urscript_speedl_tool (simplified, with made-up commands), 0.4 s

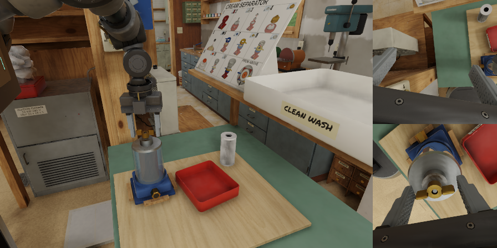R -131 300 591, 0 100 0, 100 0 2, 64. L -160 -83 818, 39 86 32, 3 34 -94, 110. Base. Camera 521, -1 42 91, 100 3 0

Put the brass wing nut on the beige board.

right: speedl(in_tool([0.001, -0.001, -0.002, 0.00, 0.00, 0.00]), a=5)
right: rq_move(146)
left: speedl(in_tool([0.000, 0.000, 0.000, 0.00, 0.00, 0.00]), a=5)
left: rq_move(0)
set_base([0.000, 0.000, 0.000])
